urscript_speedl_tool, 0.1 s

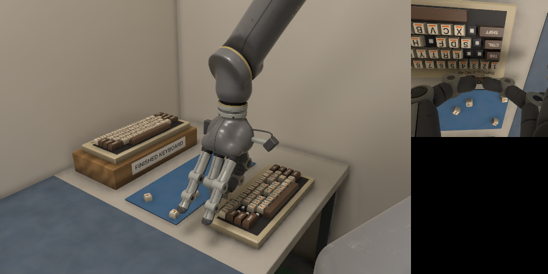R 44 432 670, -5 100 -5, -59 -7 -80, 8, tips 0 -17 158, 30 112 167, 0 14 160, -30 113 166. Camera 497, 0 41 91, 100 0 0

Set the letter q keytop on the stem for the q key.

speedl(in_tool([0.095, 0.008, 0.025, 0.00, 0.00, 0.00]), a=5)
rq_move(255)
set_thumb([0.000, 0.000, 0.000])
set_index([0.000, 0.000, 0.000])
set_middle([0.000, 0.000, 0.000])
set_ring([0.000, 0.000, 0.000])
